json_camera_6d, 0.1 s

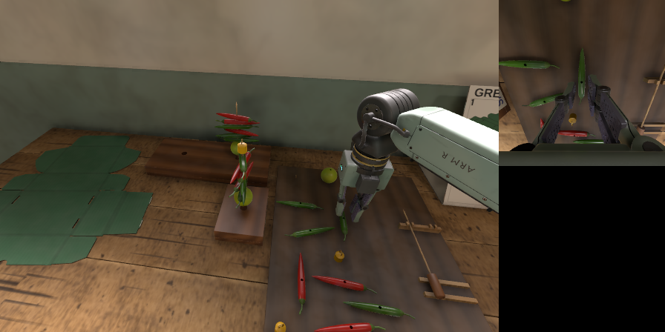R 226 99 562, 0 76 65, 99 10 -11, 21. Base. Camera 1358, 0 -76 -65
{"arm": {"position": [0.226, 0.099, 0.562], "rotation": [0.147, -0.642, 0.753, 0.989, 0.097, -0.111], "gripper": 0.021}, "base": [0.000, 0.000, 0.000]}

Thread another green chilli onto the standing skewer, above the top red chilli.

{"arm": {"position": [0.225, 0.107, 0.569], "rotation": [0.157, -0.636, 0.755, 0.988, 0.103, -0.119], "gripper": 0.021}, "base": [0.000, 0.000, 0.000]}
